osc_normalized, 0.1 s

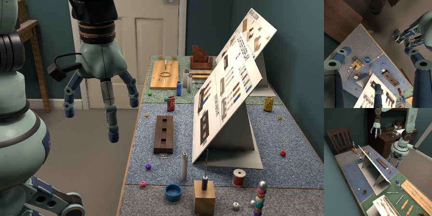R 191 -375 249, 0 0 -100, 2 100 0, 135, tips 0 -75 147, 65 38 147, -65 38 147. Base. Camera 112 -912 548, 30 83 -47, 94 -34 0

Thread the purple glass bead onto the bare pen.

[0.032, 0.031, -0.022, -0.001, 0.001, -0.031, -0.68, 0.000, 0.014, -0.002, -0.026, -0.012, 0.000, 0.026, -0.012, 0.000, 0.000, 0.000, 0.000]
